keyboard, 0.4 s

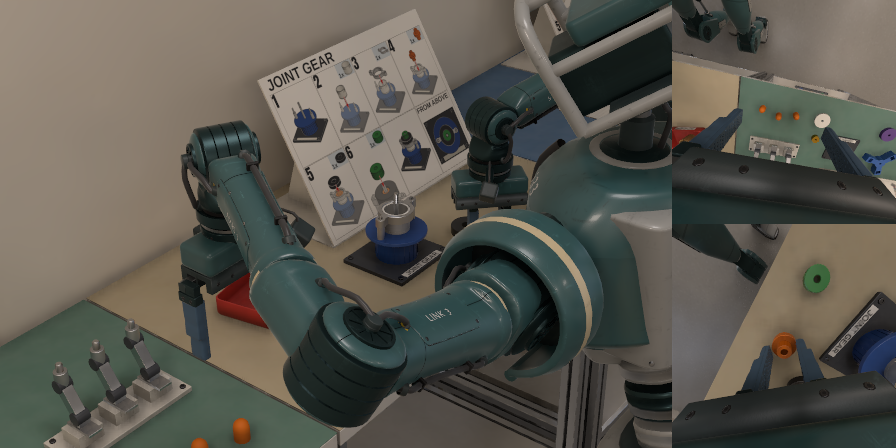R 205 917 1522, 0 100 0, -100 0 -9, 34. L -135 712 1027, 0 100 0, -65 0 -76, 110. Base. Camera 964, -2 50 87, 100 4 0

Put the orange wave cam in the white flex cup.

R> x33
